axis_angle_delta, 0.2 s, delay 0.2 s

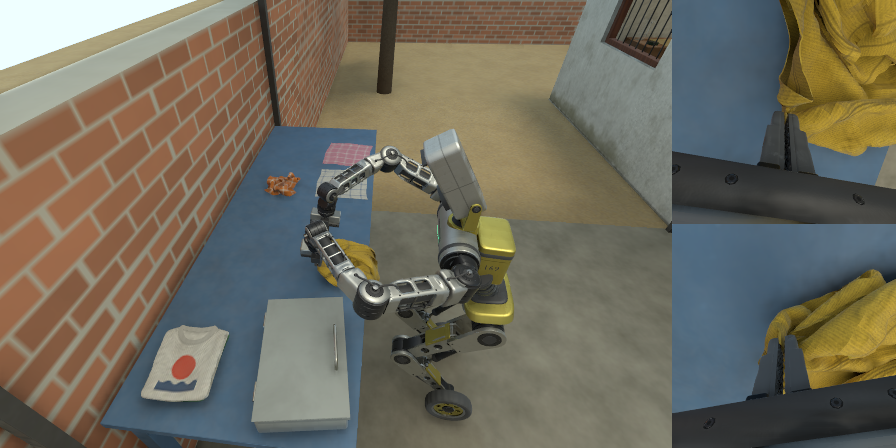R 534 -32 87, 9 8 -99, -99 -9 -9, 4. L 520 114 94, 9 -25 -96, -99 -9 -7, 2. Base. Camera 264 947 1013, 17 -74 -65, -98 -21 -1

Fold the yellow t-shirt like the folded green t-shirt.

right position: 5.0 0.4 -2.3; rotation: 0.09 -1.00 0.01 5.4; gripper: 0.0
left position: 5.0 0.4 -2.5; rotation: 0.23 -0.97 -0.02 6.7; gripper: 0.3
base: 0.0 0.0 0.0
